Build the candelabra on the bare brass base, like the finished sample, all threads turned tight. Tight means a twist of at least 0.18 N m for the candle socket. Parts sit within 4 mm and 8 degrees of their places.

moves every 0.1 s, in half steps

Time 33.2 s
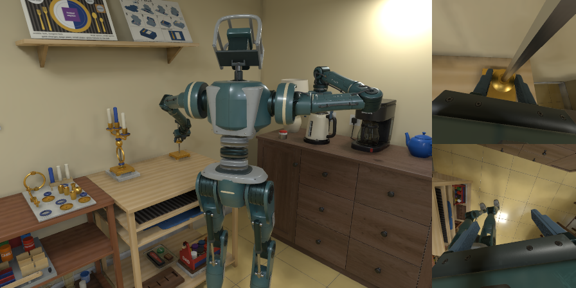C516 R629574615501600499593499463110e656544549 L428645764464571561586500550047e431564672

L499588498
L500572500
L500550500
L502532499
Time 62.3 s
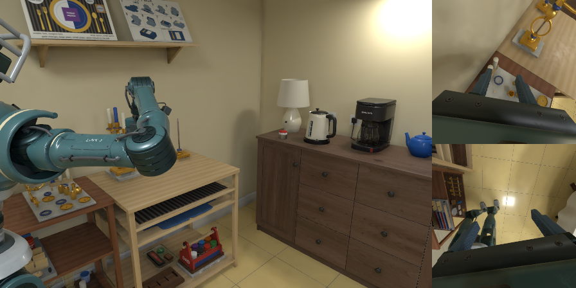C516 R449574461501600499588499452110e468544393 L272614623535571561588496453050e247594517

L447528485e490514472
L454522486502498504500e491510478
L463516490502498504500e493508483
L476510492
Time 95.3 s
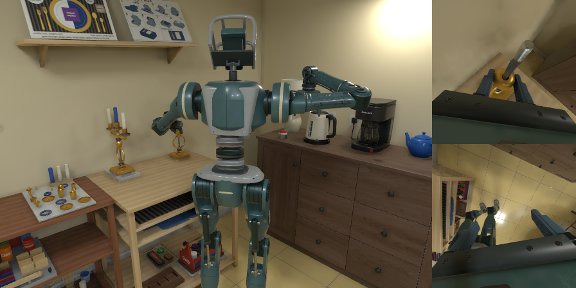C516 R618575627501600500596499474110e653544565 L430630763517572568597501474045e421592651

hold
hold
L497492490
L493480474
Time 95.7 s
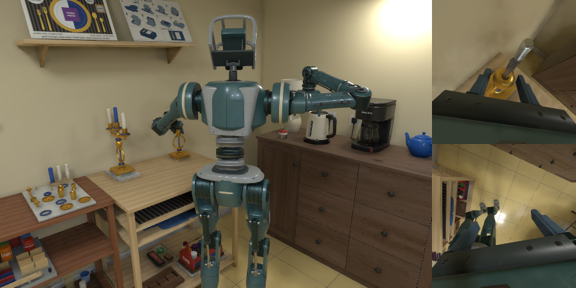C516 R618575627501600499596499474110e653544565 L430630763517571568597501474055e420592650

L488462456
L486446444
L487426448e448478457
L492408463e460470476
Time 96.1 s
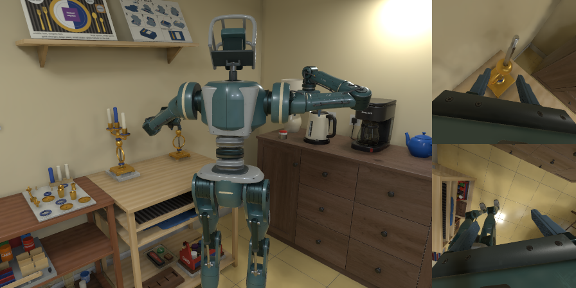C516 R618575627501600499596499474110e653544565 L428621754517571568597502475055e410589641

L496394479e473462496
L498388492e484460513
L499386498
L500386500
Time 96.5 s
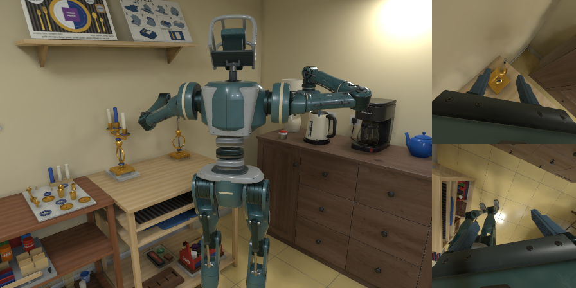C516 R618575627501600499596499474110e653544565 L427596750517571568597501474055e406581643

L500386500
L501388502
L498388501
L500392500
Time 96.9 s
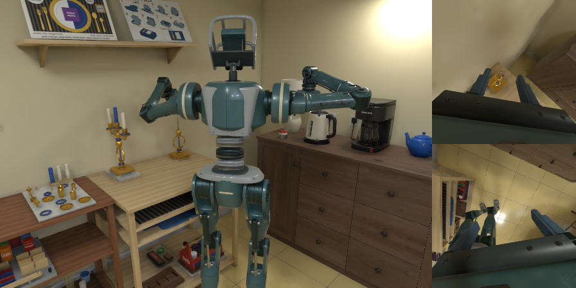C516 R618575627501600500596499474110e653544565 L427574750517572568597501474055e407572650

L500410500
L501434502
L501462502
L500484500
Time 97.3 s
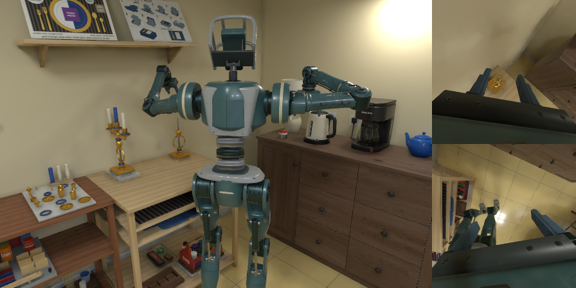C516 R618575627501600500596499474110e653544565 L427557750517572568597501474055e410565655

hold
hold
hold
B496502503
B487508512
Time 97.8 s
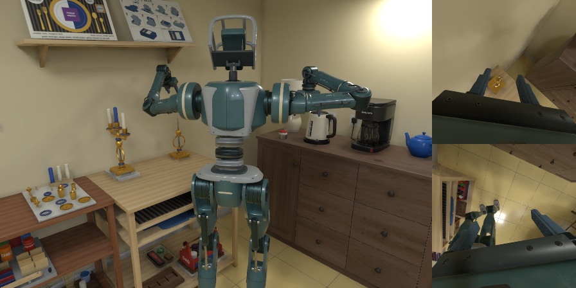C516 R618575627501600499597499474110e652544565 L426556750517572568597501475055e409565655

B473516525
B460522536
B452526542
B450527544
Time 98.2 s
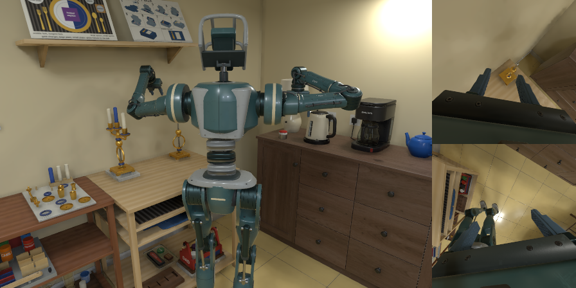C516 R601574624501600499599499483110e641544566 L398556728511572569599501484055e391565632

B454526542
B462521535
B474514524
B488507511
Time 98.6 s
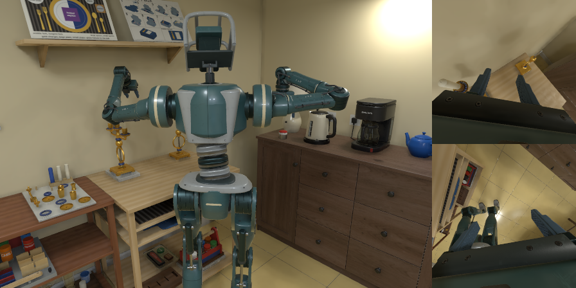C516 R582574617501600500600499494110e629544565 L370556700504571570600501494055e373565604

B496504506
B494509509
B487517518
B480524525
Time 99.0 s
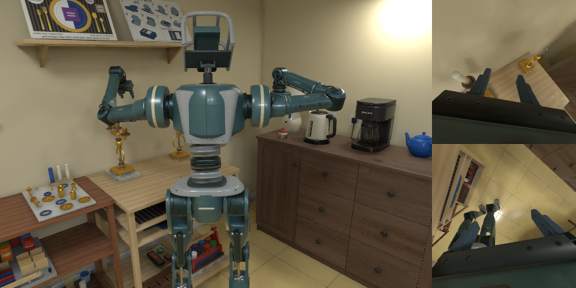C516 R577575618501600499600499497110e624544566 L362556694501572570600501497055e367565598

B474529531
B472532534
B471533535
B472531533
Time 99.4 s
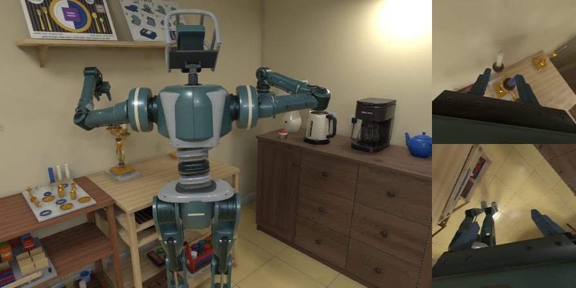C516 R556575615501600500600499506110e608544567 L335556669494571570600501507055e349565574

B475528530
B480524526
B485518519
B491510511
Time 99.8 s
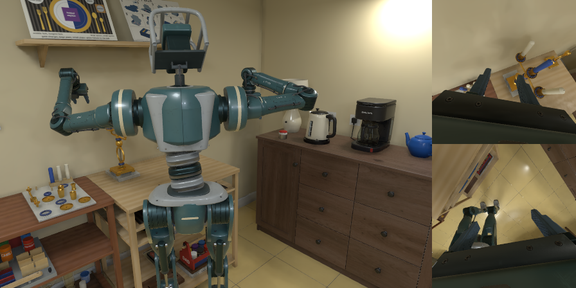C516 R539574610501600500599499514110e595544568 L315556648489571569599501515055e337565554

hold
hold
hold
hold
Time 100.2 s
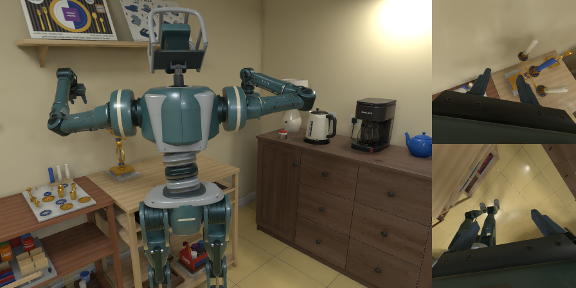C516 R539575610501600500599499515110e595544567 L314556646489572569599501515055e336565553

hold
hold
hold
hold
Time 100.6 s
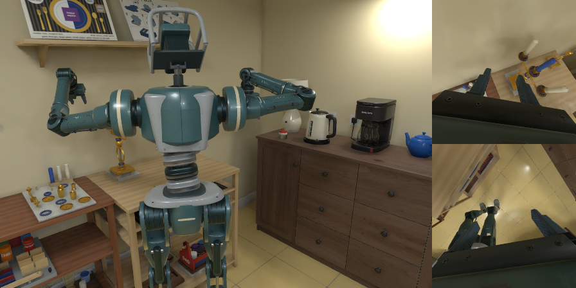C516 R539575610501600500599499515110e595544567 L314556646489571569599501515055e336565553

hold
L492516493500498500497
L483534484500494500500
L472558472500490500500
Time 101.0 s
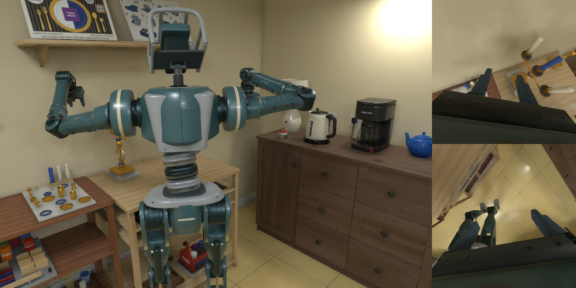C516 R539575610501600500599499515110e595544567 L311561644487571569598501518052e335566550

L464574462500488500500
L458586459500488500500
L457588457500488500500e492514425
L456590455500486500500
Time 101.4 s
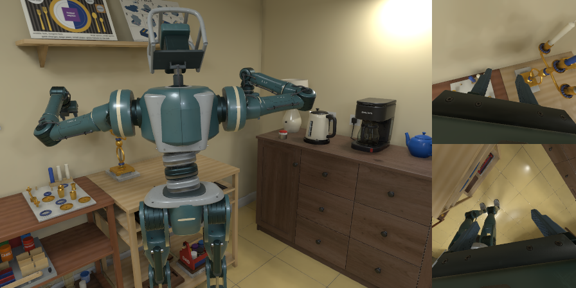C516 R539574610501600500599499515110e595544567 L303579635480571567596501527052e333570534

L456590455500486500500
L456592455500486500500
L456592455499486498500e512534458
L456594455499486498500e517546468
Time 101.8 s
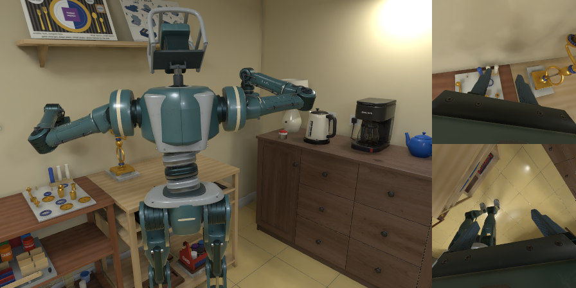C516 R539575610501600500599499515110e595544567 L293598626474571565593500537052e334574522

L454594456500486500500
L456592455498484501500
L456590455498484501500
L456590455500486500500
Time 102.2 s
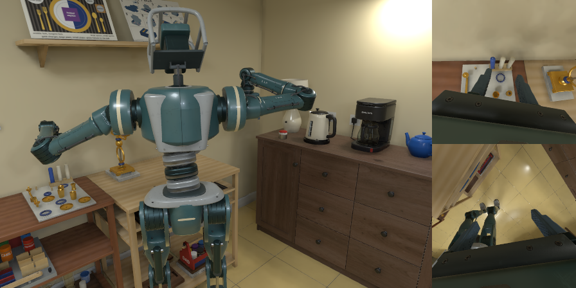C516 R539575610501600500599499515110e595544567 L284617616467571562588501547052e338583517

L456592455500486500500
L460594458500486500500
L463596463500488500500
L471598470500490500500
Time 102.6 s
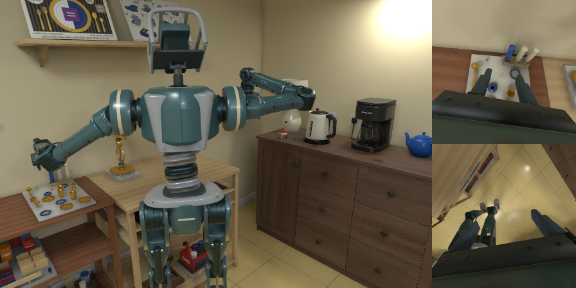C516 R539575610501600500599499515110e595544567 L275637608462571559584500555052e342590516

L477600478500492500500
L485600485
L491592491
L498572496500498500500
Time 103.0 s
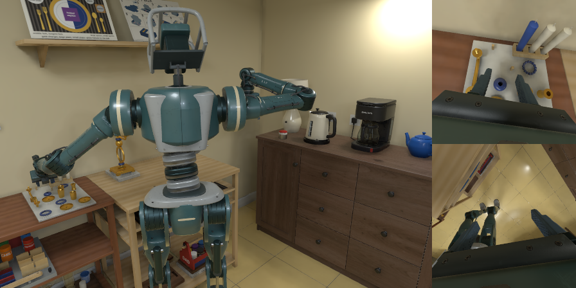C516 R539575610501600500599499515110e595544567 L273655605460571558582500557052e346597521

L500548500
L500522500
hold
hold
L500500500
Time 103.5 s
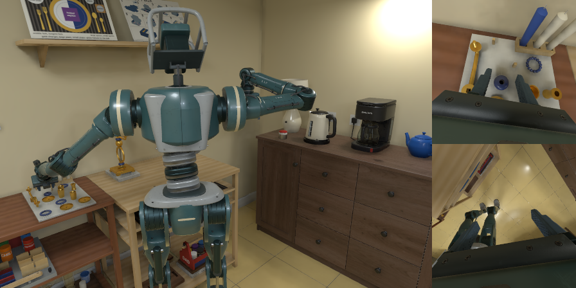C516 R539575610501600500599499515110e595544567 L273662605460571558582500557052e347599525

hold
L500510500
L500526500498500501500
L500538500
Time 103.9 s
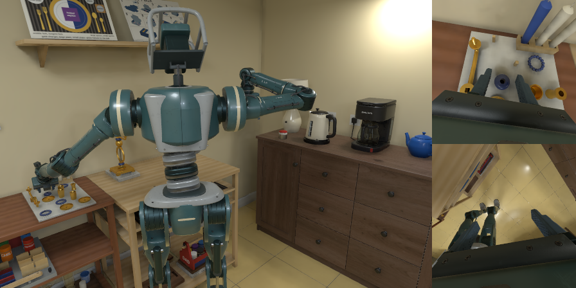C516 R539575610501600500599499515110e595544567 L273665605459571557582501557052e348600526

L501536502
L500526500
hold
hold
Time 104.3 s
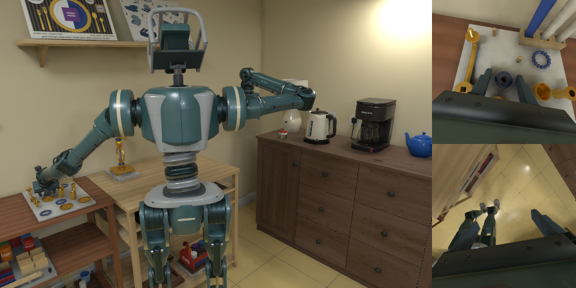C516 R539575610501600500599499515110e595544567 L273670605459571557582501557052e349601530

hold
L500500500500500500474
hold
hold
hold
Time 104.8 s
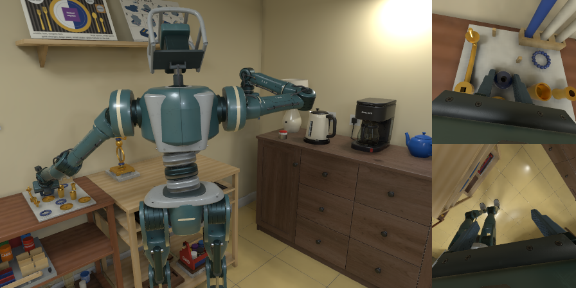C516 R539575610501600500599499515110e595544567 L273670605459571557582501557037e349601530

hold
hold
L500490500
L500470500
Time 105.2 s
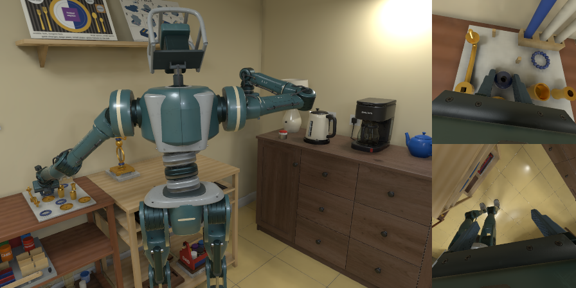C516 R539575610501600500599499515110e595544567 L273668605459571557582501557037e349601530

L500440500e489488461
L499414498
L502398499
L505390502
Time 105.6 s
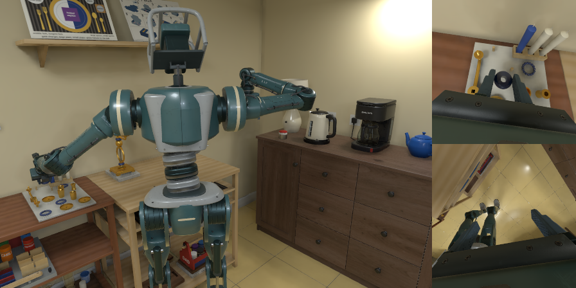C516 R539575610501600500599499515110e595544567 L273653604459571557582501557037e346596520

L518392509500502500500
L537396515500506500500
L558410520500508500500e493480470
L577426527500508500500e500492478
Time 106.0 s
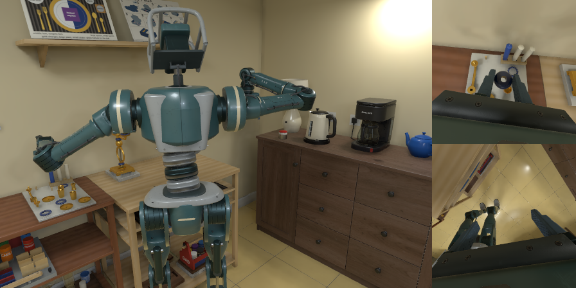C516 R539575610501600500599499515110e595544567 L282629608461571558584501554037e342589512

L589442532500510500500
L598454537500512500500
L603460537502512499500
L603460537501510497500
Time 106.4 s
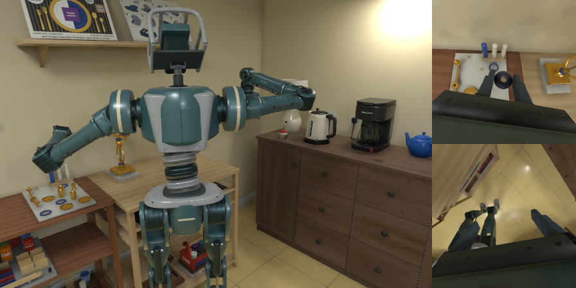C516 R539575610501600500599499515110e595544567 L300620614465571561587502548037e342589510

L603460537499510498500
L600460536500512500500
L602460535500512500500
L602460535500512500500
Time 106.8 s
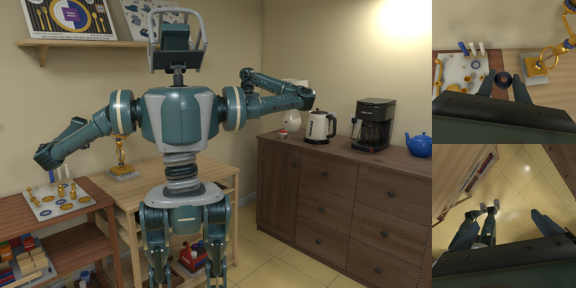C516 R539574610501600500599499515110e595544568 L325611623470571564591501541037e341588514

L603460537500512500500
L603462537501512497500
L600460536500512500500
L602460535500512500500
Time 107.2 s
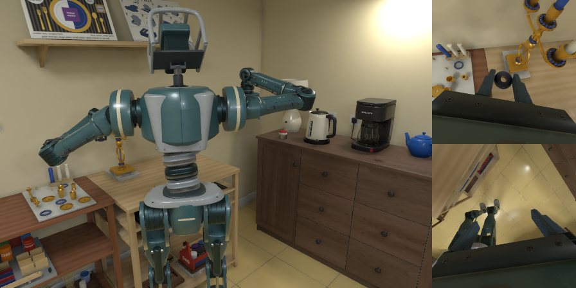C516 R539574610501600500599499515110e595544568 L346602631476571566594502533037e340588524

L600460536500512500500
L596462533501510497500
L580468528501508497500
L559478521500508500500
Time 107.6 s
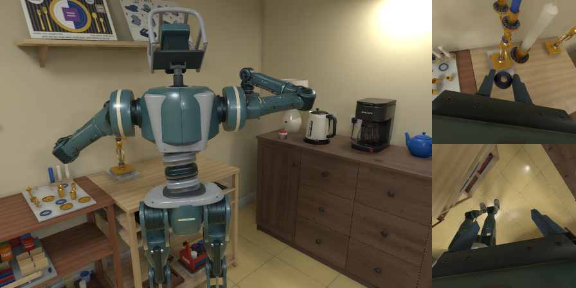C516 R539575610501600500599499515110e595544567 L365595637481571567596501527037e343591541

L536486513
hold
hold
hold
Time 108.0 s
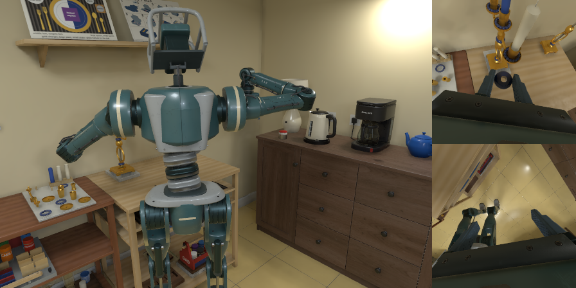C516 R539575610501600500599499515110e595544567 L368594638481572567597501525037e345592545

L500500500
B501500499
B504497492
B509492480
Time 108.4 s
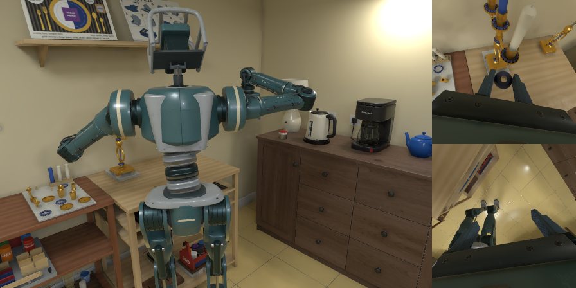C516 R540574610501600500599499513110e595544567 L370594640483571568597501524037e345592547

B515486465
B522480452
B527475440
B530472432
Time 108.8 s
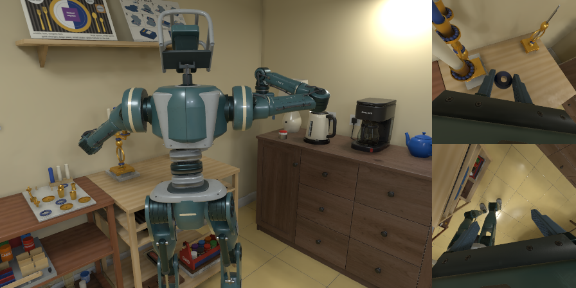C516 R560574609501600500600499498110e606544559 L396594664493572569600501509037e356592572

B531470427
B532469426
B532469427
B530471431
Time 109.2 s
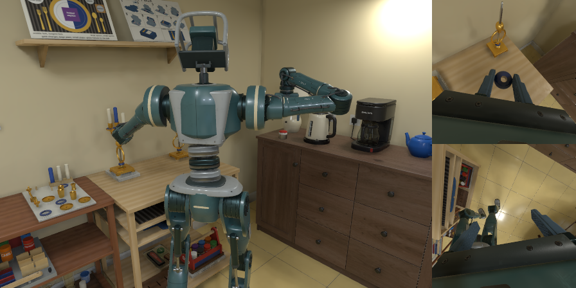C516 R588575601501600500597499477110e622544543 L440594691508572569599501487037e381592609

B527475438
B522479449
B517484461
B511490475
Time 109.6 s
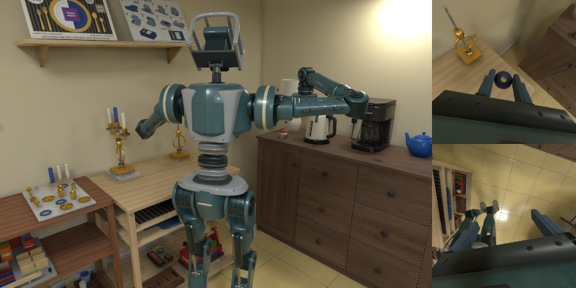C516 R605575593501600499593499463110e632544529 L472594703517572568596502473037e403592633

B505496489
hold
hold
hold
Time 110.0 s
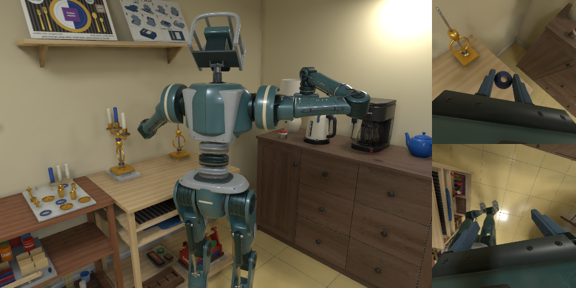C516 R606574592501600499593499462110e632544527 L473594703518571567596501473037e406592635

hold
hold
hold
L487500514
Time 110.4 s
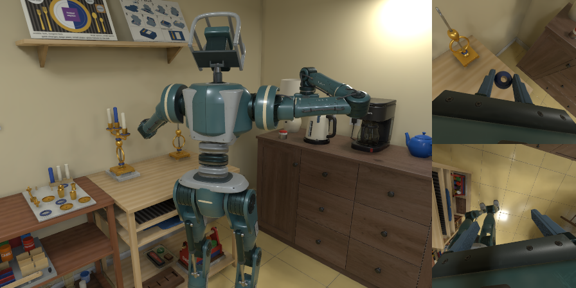C516 R606574592501600499593499462110e632544527 L473594704518572567596501472037e406592635

L473500530
L453500549
L439500564
L430500573500498500500
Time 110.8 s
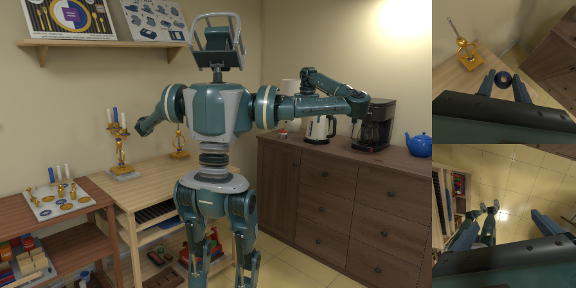C516 R606575592501600499593499462110e632544527 L463594715518572567596501473037e402589634

L427500576
L427500576
L427498576
L427498576
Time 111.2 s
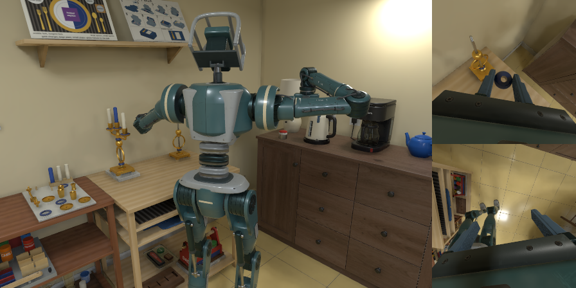C516 R606575592501600499593499462110e632544527 L447594731518572567596501473037e401585635

L427500576500498500500
L427500576
L430500577
L444504579
